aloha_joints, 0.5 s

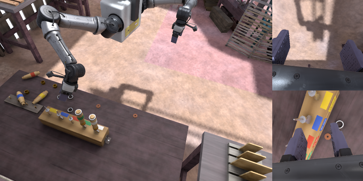R joints 48 131 -74 111 74 -75 -48, 99 -758 206, -28 -50 -82, -67 71 -21, 45. L joints 104 18 -85 103 105 -96 86, 449 2 277, 0 0 -100, 0 -100 0, 94. Torso joints 260. Base. Camera 678 -1064 983, -26 56 -79, 87 49 6
[1.812, 0.319, -1.486, 1.791, 1.831, -1.674, 1.495, 1.00, 0.841, 2.290, -1.297, 1.934, 1.285, -1.302, -0.831, 0.48, 0.260, 0.000, 0.000, 0.000]

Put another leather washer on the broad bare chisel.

[1.810, 0.319, -1.488, 1.793, 1.829, -1.673, 1.496, 1.00, 0.833, 2.192, -1.564, 2.029, 0.825, -0.928, -1.060, 0.48, 0.261, 0.000, 0.000, 0.000]
